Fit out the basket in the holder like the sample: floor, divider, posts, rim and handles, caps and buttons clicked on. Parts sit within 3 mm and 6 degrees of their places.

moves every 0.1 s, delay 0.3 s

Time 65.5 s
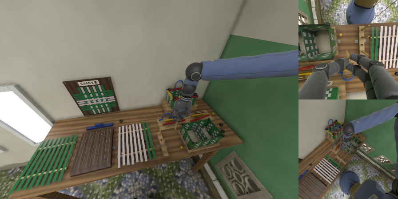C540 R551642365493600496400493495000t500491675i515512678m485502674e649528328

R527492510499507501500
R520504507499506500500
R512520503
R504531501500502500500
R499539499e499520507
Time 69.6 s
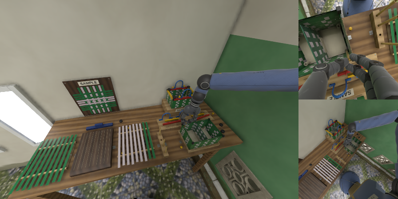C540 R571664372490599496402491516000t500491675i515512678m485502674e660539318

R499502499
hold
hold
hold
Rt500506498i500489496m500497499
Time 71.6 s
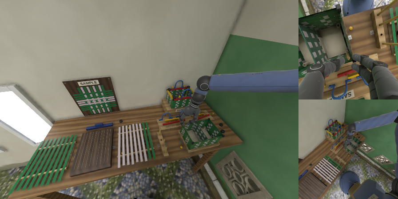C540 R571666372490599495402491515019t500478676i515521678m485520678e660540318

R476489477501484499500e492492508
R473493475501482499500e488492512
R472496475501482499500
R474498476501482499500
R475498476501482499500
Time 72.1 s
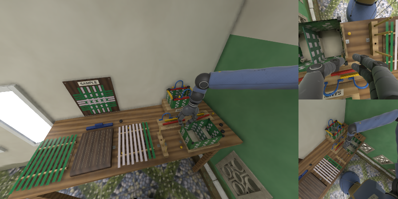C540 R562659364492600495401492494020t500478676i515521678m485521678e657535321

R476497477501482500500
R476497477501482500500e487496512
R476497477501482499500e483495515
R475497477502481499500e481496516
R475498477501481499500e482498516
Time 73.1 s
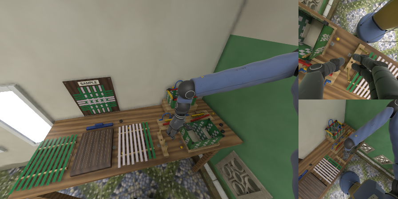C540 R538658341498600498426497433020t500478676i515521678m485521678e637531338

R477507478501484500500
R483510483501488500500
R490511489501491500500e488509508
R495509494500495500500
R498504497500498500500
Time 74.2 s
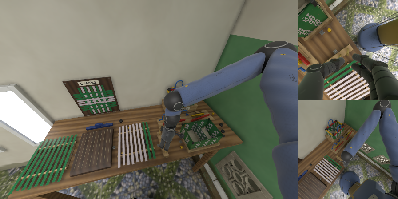C540 R525663329500600500452500412020t500478676i515521678m485521678e619534351

R501518500
R500516499
R499513499
R499510498
hold
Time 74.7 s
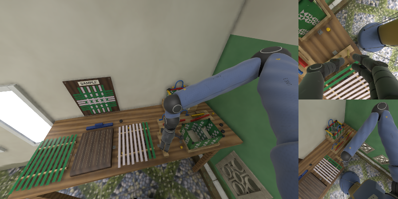C540 R525670329500600500452500412020t500478676i515521678m485521678e620540352

R499500499
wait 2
R498499499t500504500i500494500m500495500
hold
Rt500504500m500495500
Rt500504500i500494500m500495500
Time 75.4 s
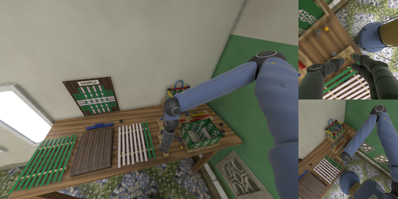C540 R525673329500600500452500412020t500478676i515521678m485521678e620543352

Rt500504500i500494500m500495500
Rt500504500i500494500m500495500
Rt500504500i500494499m500495500
Rt500499500i500499499m500495500
Rt500503499i500496498m500498499
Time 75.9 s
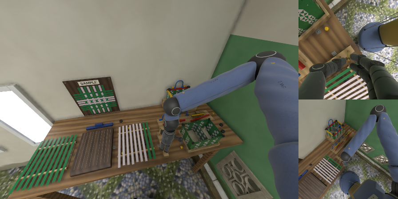C540 R525673329500600500452500412005t500484676i515512679m485513678e619543352

Rt500510495i500491496m500494496
Rt500517492i500486494m500490494
Rt500518491i500484493m500489494
Rt500515493m500492497
Ri500483493m500495498
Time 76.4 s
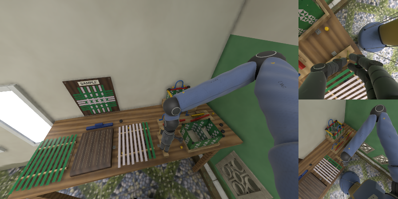C540 R525673329500600500452500412000t500487676i515510678m485506676e619543352

R498494500e503494498
R498486500e503487497
R499479499
R499475498
R499478499
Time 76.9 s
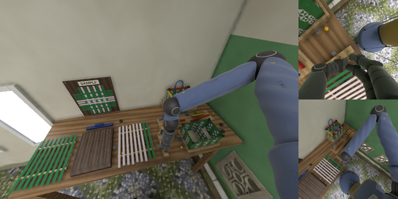C540 R525672329500600500452500412000t500489675i515510678m485501674e619542352

R499488499
hold
hold
Ri500482492
hold
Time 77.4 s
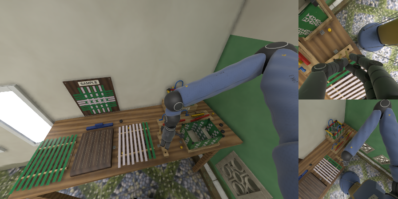C540 R525663329500600500452500412000t500489675i515511678m485501674e620534351

R503493500500499500500
R509484501500497499500
R521476504499495499500
R533472506497493499500e544478467
R543471508496492499500e553478458
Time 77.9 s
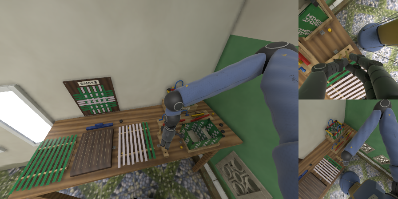C540 R526662329500600500453500412000t500489675i515511678m485501674e621534350

R547471508496491499500e551482455
R547471509497490499500e548486454
R547471510497489498500e543487455
R546472510496490498500e537489457
R543474509496491498500e532492461
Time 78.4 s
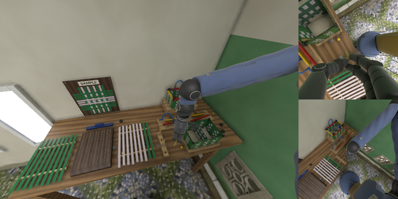C540 R544649333501600495464496407000t500489675i515511678m485501674e641523333

R539480507497492498500e524488466
R534489506498494498500e515484473
R525502505499496498500t500513494i500481491e509492484
R513517503499497498500e504507499
R505532501e502518508
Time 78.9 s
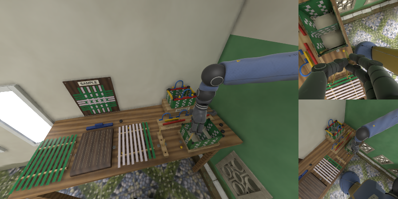C540 R567636337503599490481491402000t500489675i515511678m485501674e659516311

R501542500e501526512
R500545499e501527512
R499540499501500500500e500525510
R498530498e501525507
R498522498e504524503
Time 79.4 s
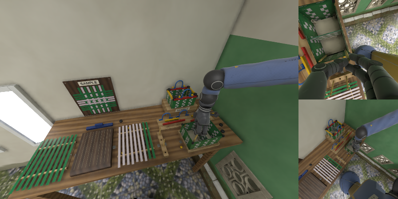C540 R575647339505599488485489402000t500489675i515511678m485501674e661520311

R499513499e504517500
R499505499
hold
hold
hold
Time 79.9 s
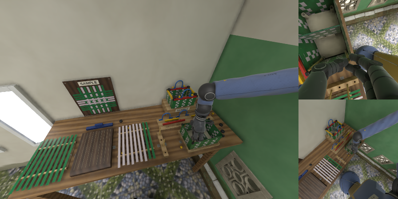C540 R575663339506599488485489402000t500489675i515511678m485501674e660531316

R498499499
R497500499500500501500
hold
R498500499500500501500
R499500499
R499501499
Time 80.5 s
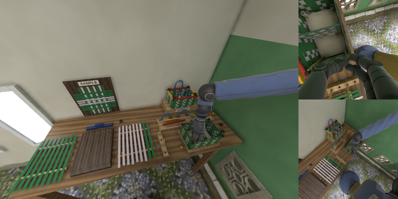C540 R575664339505599489485489402000t500489675i515511678m485501674e660531316

R499501499
R499501499
R499501499
R499502499t500512495i500480490
R499502499
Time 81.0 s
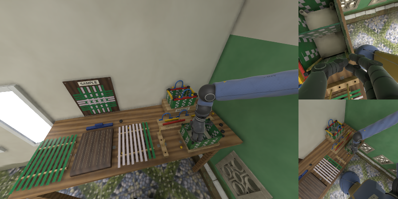C540 R575665339504599489485489402000t500489675i515511678m485501674e661533315

R499502499
hold
R498500498
hold
hold
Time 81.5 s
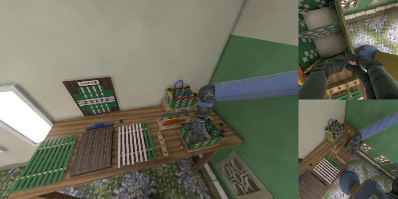C540 R575666339504599489485489402000t500489675i515510678m485501674e661533316

hold
hold
Rt500507498i500490496m500498499
Rt500501500i500499500m500499500
Rt500499500i500501500m500502500
Rt500497500i500502500m500503500
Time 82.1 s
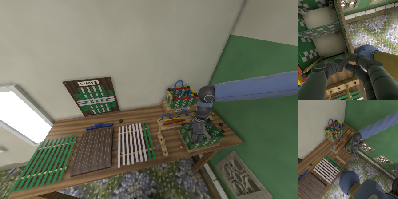C540 R574666339504599489485489402000t500489675i515510678m485501674e661534316

Rt500496499i500503499m500504500
Rt500491500i500508499m500511502
Rt500491501i500508499m500513503
Rt500495501i500506500m500513503
Rt500498501m500509502
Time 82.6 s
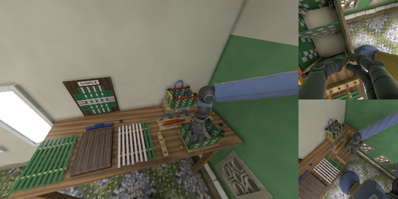C540 R574666339504599489485489402001t500485675i515514679m485504674e661534316

hold
Rm500503501
R499498499
R498493499500501500500
R496484500
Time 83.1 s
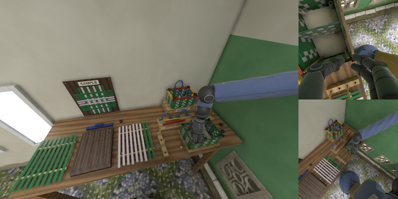C540 R574666339504599489485489402019t500478676i515521678m485519677e661534316

R486480500501504500500
R471483500502508500500e485490514
R456489501502511500500e474492527
R447493502503514500500e466496534
R443495502504516500500e463499536
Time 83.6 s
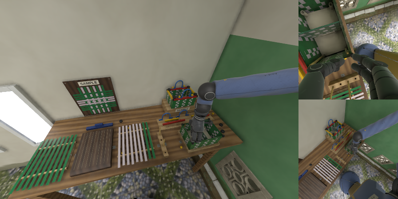C540 R568660339503599490479491403019t500478677i515521678m485520678e657530319

R443496501504516501500e462500534
R445497501504516501500e460501533
R447498500504515501500e459502531
R453501500503513501500e461504527
R460506501503511501500
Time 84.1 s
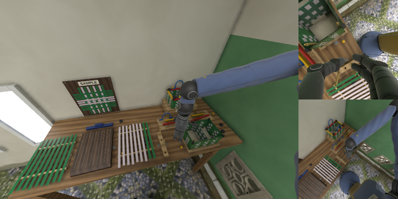C540 R541658341501600496453497412019t500478677i515521678m485520678e636527338

R471510501502508501500
R483512500502505501500
R493509499501503501500
R498504498
hold
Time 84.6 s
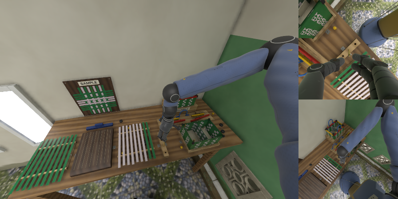C540 R523662342500600500439500421019t500478677i515521678m485520678e619531350

hold
hold
R499507499500500499500
R499515499
R499518498
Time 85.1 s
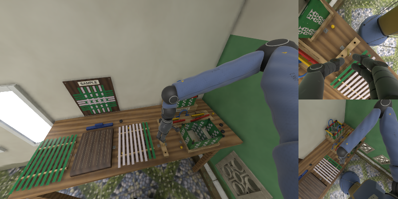C540 R523663342500600500438500422019t500478677i515521678m485520678e619532351

R500516499e502512501
R500513499
R499509499
R498504499
hold
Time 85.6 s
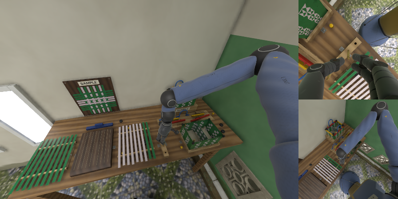C540 R523671342501600500438500422019t500478677i515521678m485520678e617537352

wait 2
Rt500505500i500495500m500495500
hold
R500499498t500505500i500495500
Rt500505500i500494500m500495500
R499499499t500505500i500495500m500495500
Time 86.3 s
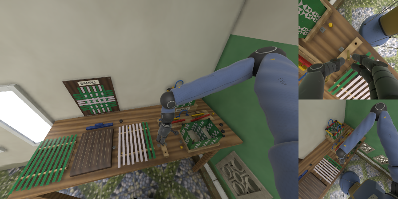C540 R523673342500600500438500422016t500480677i515519678m485518678e617539353

Rt500505500i500494500m500495500
Rt500505500i500494500m500495500
Rt500499500i500499500m500495500
Rt500504498i500496498m500498499
Rt500511494i500490495m500494496
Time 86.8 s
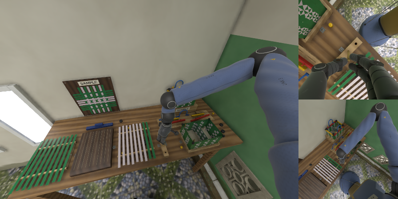C540 R523673342500600500438500422002t500487677i515512679m485510678e617539353

Rt500519491i500485493m500490494
Rt500518491i500484493m500490495
hold
Ri500483492
R499494499t500515493
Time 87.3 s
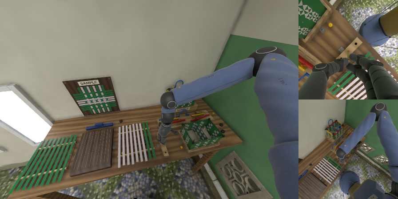C540 R523673342500600500438500422000t500490675i515512678m485503675e617539353

R499486499
R499479499
R499474499
R499478499
R499488499
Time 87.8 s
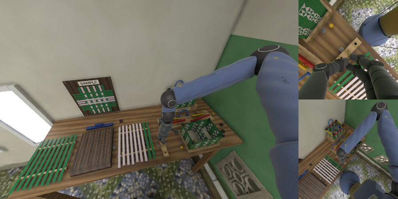C540 R523668342500600500438500422000t500491675i515512678m485502674e618536352

Re501497499
hold
hold
R500487500500503500500
R504473501500506500500
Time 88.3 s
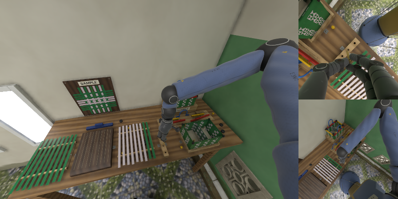C540 R523663342500600500438500422000t500491675i515512678m485502674e619532351

R512462504500509500500
R523459508499512501500i500482492e537474470
R534462514499514501500e546478463
R542469517499516501500e550486459
R547477519499516500500e550495459
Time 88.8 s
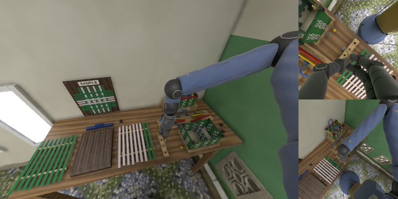C540 R529650344500600500428500430000t500491675i515512678m485502674e627522343

R549484520499517500500e547501459
R550489521499517500500e544506460
R551492521499517500500e540508461
R551493520499517500500e537509462
R551493520499518500500e534509463
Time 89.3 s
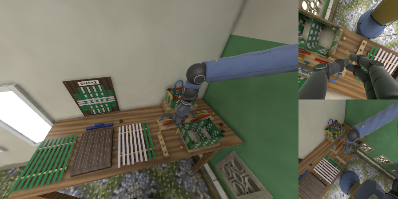C540 R553638354497600498411497454000t500491675i515512678m485502674e651519322

R551493520499518500500e530509465
R552493521499518500500e525509468
R551494521499517500500e522509471
R551493521500517500500e519509473
R551493521500517500500e516508476
